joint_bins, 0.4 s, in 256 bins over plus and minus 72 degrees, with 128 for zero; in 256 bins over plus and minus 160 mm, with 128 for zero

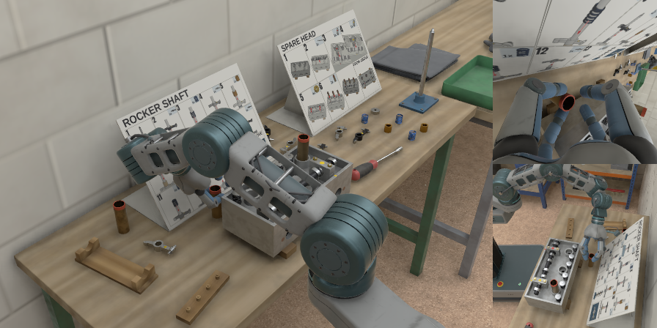R joints 29 -24 59 69 62 42 99, 609 -355 90, -19 -64 -74, -83 -30 47, 39, tips 0 -32 157, 26 0 156, 0 26 156, -29 0 157. Torso joints 593. Base. Camera 34 570 908, 39 -72 -57, -89 -46 -1

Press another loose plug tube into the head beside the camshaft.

128 128 128 128 128 128 128 28 128 130 128 128 128 128 128 127 128 128 128 128 128 128 128 128
